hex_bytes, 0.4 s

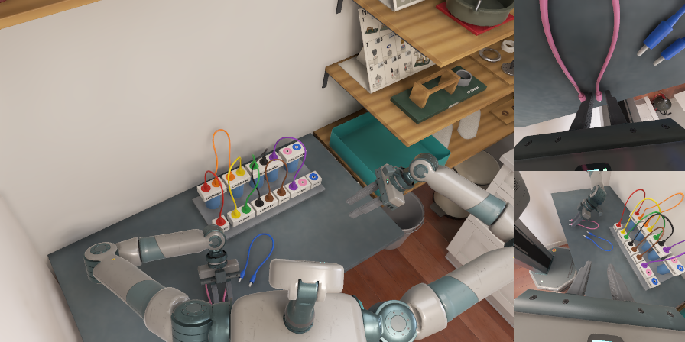R 342 1252 859, -64 77 -2, -4 0 100, 40. L -51 1542 636, 15 77 -62, 97 0 24, 29. Base. Camera 1559, 3 78 62, 100 -3 0

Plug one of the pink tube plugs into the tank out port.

800800800800800800B0C8007FC7FC800800800FF9800800800
